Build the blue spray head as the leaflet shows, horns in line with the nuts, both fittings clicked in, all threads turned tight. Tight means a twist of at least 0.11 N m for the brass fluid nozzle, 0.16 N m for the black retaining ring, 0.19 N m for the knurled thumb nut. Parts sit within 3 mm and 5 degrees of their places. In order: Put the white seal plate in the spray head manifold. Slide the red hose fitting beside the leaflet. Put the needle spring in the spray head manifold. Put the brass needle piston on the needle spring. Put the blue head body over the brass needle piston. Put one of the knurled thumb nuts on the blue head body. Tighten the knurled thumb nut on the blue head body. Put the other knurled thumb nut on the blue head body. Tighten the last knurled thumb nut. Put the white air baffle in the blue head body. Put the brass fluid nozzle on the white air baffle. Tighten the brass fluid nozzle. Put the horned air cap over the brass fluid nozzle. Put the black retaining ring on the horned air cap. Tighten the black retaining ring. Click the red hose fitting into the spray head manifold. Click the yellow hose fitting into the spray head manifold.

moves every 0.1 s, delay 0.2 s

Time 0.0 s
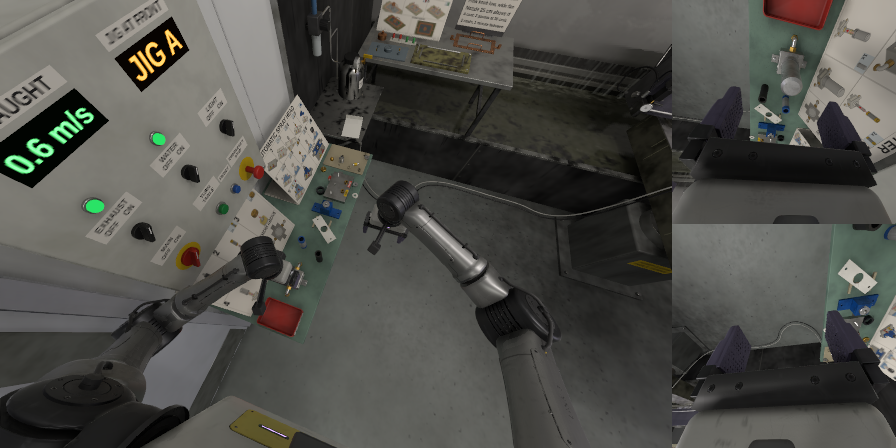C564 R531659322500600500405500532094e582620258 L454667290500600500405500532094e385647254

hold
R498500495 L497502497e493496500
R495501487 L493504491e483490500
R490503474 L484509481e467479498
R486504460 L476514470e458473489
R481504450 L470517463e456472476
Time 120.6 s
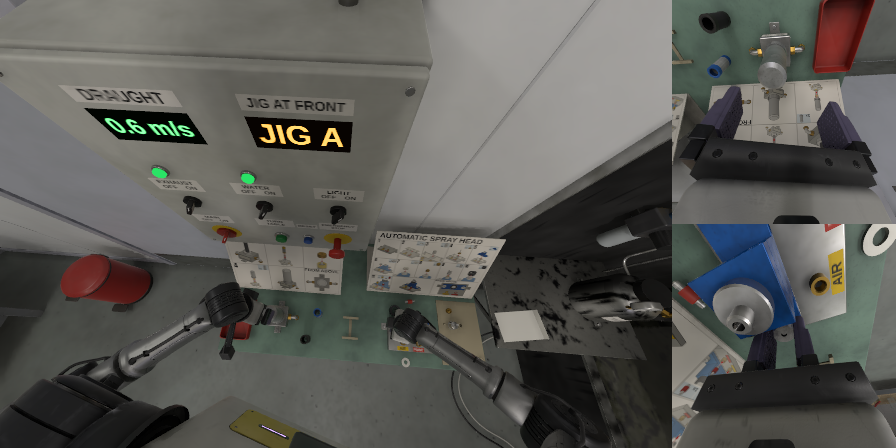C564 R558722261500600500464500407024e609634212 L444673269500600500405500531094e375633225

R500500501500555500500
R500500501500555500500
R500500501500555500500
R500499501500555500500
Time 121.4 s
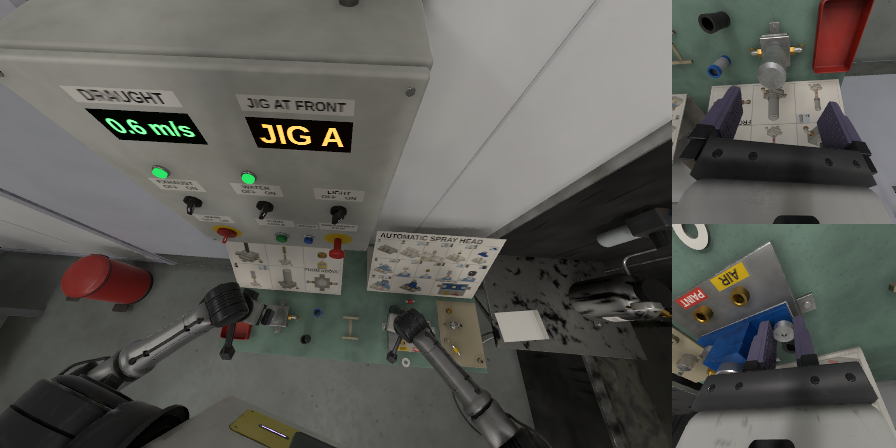C564 R554724254500600499408500540024e593647189 L440676263500600500405500532094e371636220

R500499501500555500500
R500499501500555500500e472511486
R500499501500555500500
R500499501500551500500
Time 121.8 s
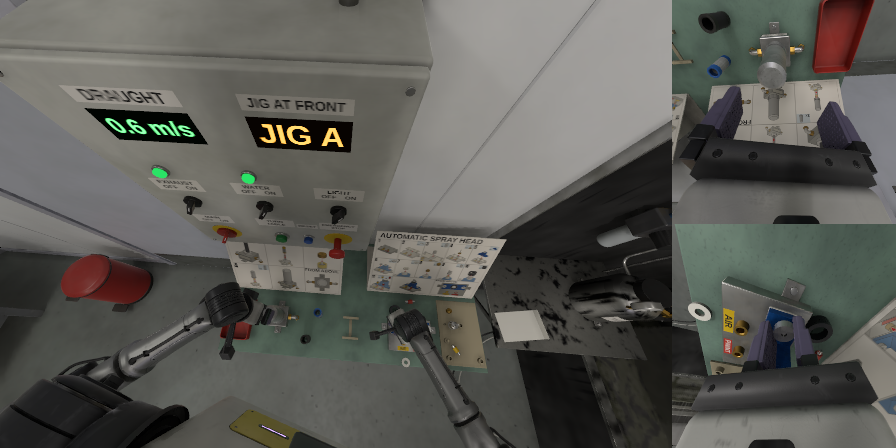C564 R558722261500600499464501593024e587650189 L444673269500600500405500531094e375633225

R500499501500532500500
R500499501500512500510
R500499501500502500504
R500499501500496500500
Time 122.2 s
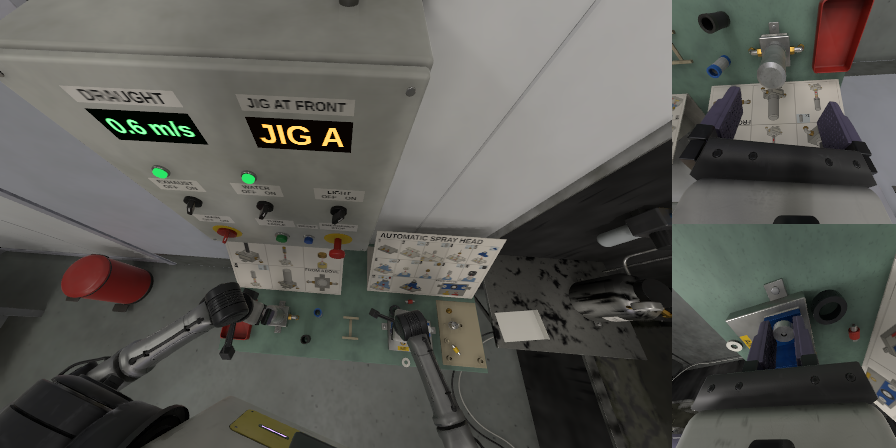C564 R558722261500600500521501598024e575654184 L444673269500600500405500531094e375633225

R500499501500478500500
R500499501500458500500e530491511
R501500500500448500500
R501501499500446500500
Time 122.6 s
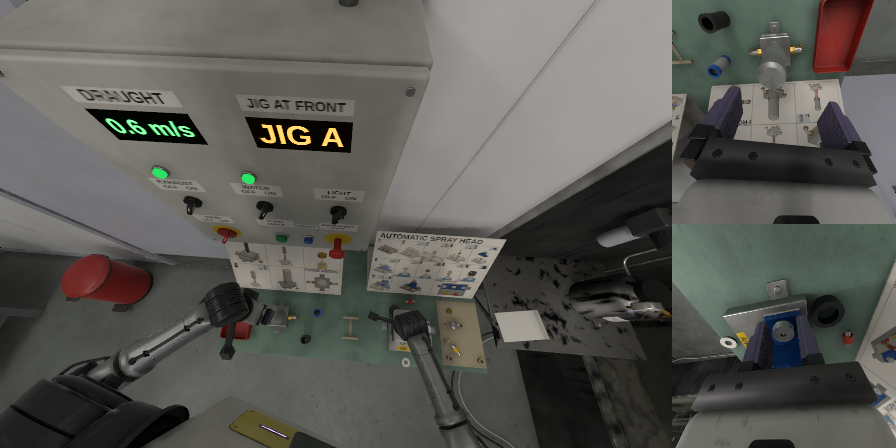C564 R554724254500600500502500600028e572656177 L440675263500600500405500532094e371636220

R500501500500445500500
R500500500500446501500
R500500500500446501500
R500500500500446500500e525486520
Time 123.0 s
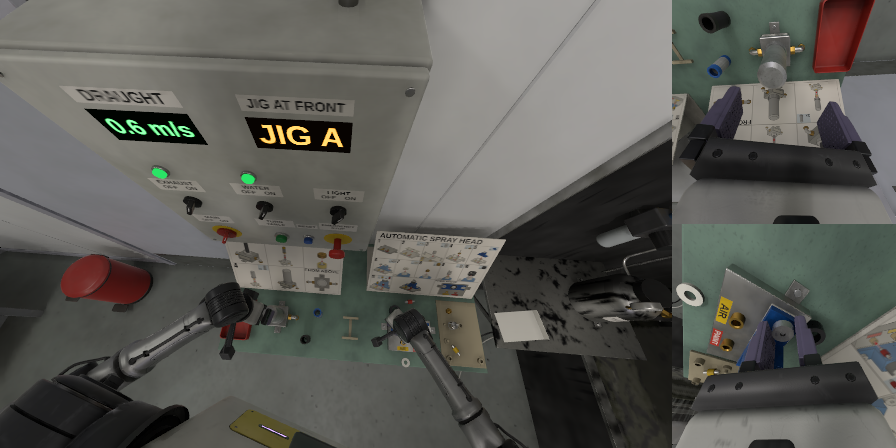C564 R554724254501600500431500572028e585651184 L440676263500600500405500532094e371636220

R500500500500446500500
R501499500500446500500
R500500499500446500500
R499500500500446500500
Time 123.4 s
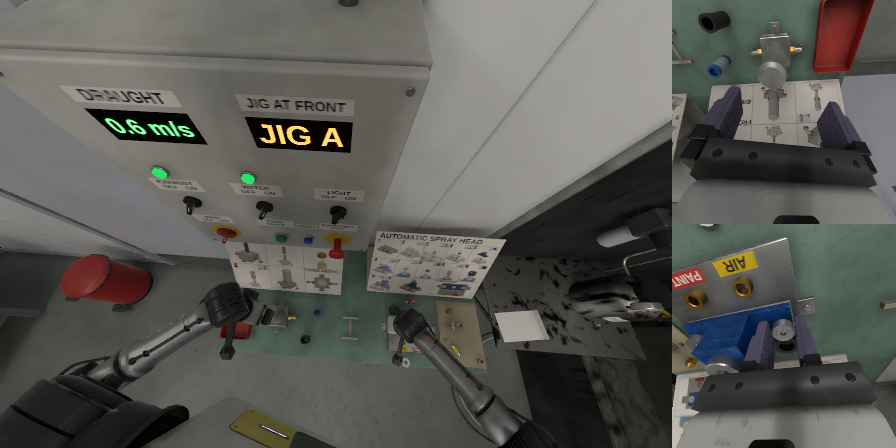C564 R558722261500600500400500501028e600643199 L444673270500600500405500531094e375633225

R500500500500446500500
R500499501500446500500
R500500500500446500500
R500500500500446500500
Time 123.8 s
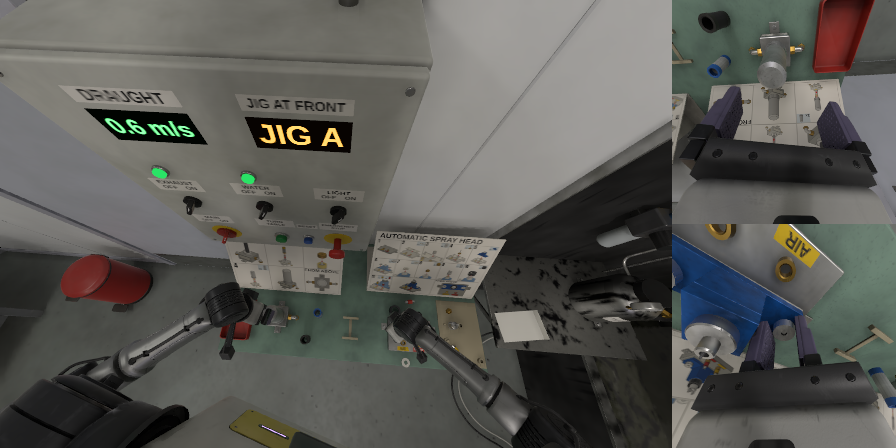C564 R558722261500600501429501430028e606638206 L444673270500600500405500531094e375633225

R500500500500446500500e510485523
R500499500500446500500
R501499500500447500500
R500500500500447500500
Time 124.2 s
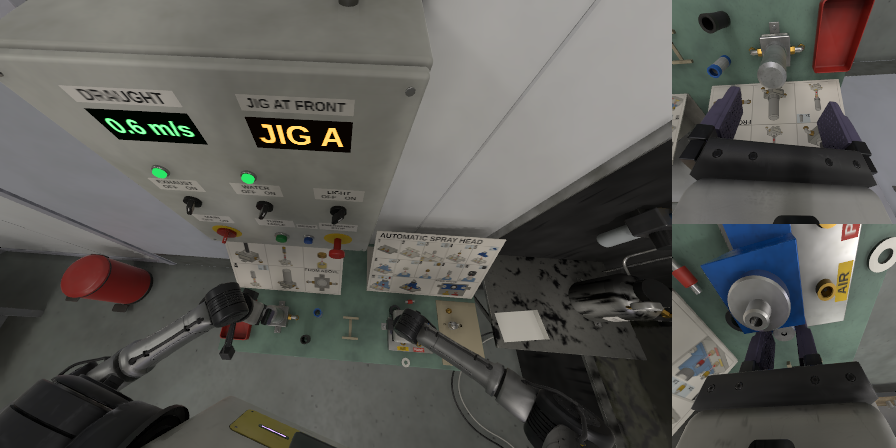C564 R558722261500600501499501400028e610633215 L444673269500600500405500531094e375633225

R500500500500446500500
R500500501500449500500
R500500500500468500500
R500500499500488500500
